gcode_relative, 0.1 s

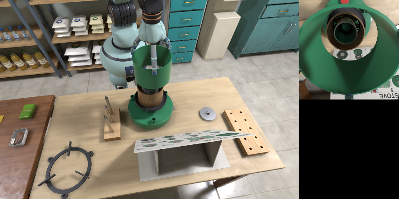R 351 -42 377, 0 1 -100, 83 56 1, 142, tips 0 -85 144, 73 42 145, -72 41 145. Base. Camera 778 -304 766, -52 30 -80, 51 86 -1

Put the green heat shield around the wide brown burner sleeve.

G91 G1 X0.3 Y-1.7 Z-14.6 A0.0 B0.0 C0.0 S137.6
M100 (index) 0.2 -1.1 -0.3
M100 (middle) -0.6 -1.7 0.0
